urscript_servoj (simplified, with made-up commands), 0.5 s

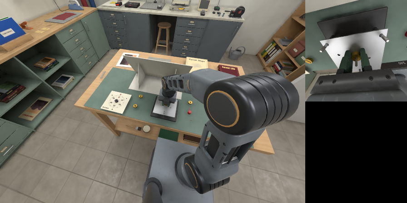R joints -31 13 121 0 46 31, 380 189 81, 0 -1 -100, 0 -100 1, 23. Torso joints 474. Camera 9 184 630, 55 14 -83, 25 -97 0
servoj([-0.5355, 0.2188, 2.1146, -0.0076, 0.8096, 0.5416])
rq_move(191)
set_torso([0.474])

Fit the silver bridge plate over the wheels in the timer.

servoj([-0.5358, 0.2268, 2.1149, -0.0071, 0.8025, 0.5410])
rq_move(151)
